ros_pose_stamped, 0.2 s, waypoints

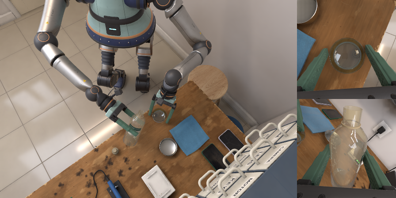R 607 199 118, 44 85 -28, 79 -22 57, 62. L 516 281 22, 47 -15 -87, -30 -96 0, 80. Camera 790 259 864, -39 -4 -92, -14 99 1
right_pose: {position: {x: 0.6068, y: 0.1989, z: 0.1185}, orientation: {x: -0.519, y: -0.611, z: -0.583, w: 0.136}}
right_gripper: {position: 0.0618}
left_pose: {position: {x: 0.5164, y: 0.2809, z: 0.0221}, orientation: {x: 0.957, y: -0.145, z: 0.250, w: 0.039}}
left_gripper: {position: 0.0800}

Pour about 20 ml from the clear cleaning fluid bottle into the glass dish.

right_pose: {position: {x: 0.5893, y: 0.1605, z: 0.1185}, orientation: {x: -0.565, y: -0.563, z: -0.578, w: 0.173}}
right_gripper: {position: 0.0500}
left_pose: {position: {x: 0.5061, y: 0.2830, z: 0.0435}, orientation: {x: 0.957, y: -0.145, z: 0.249, w: 0.039}}
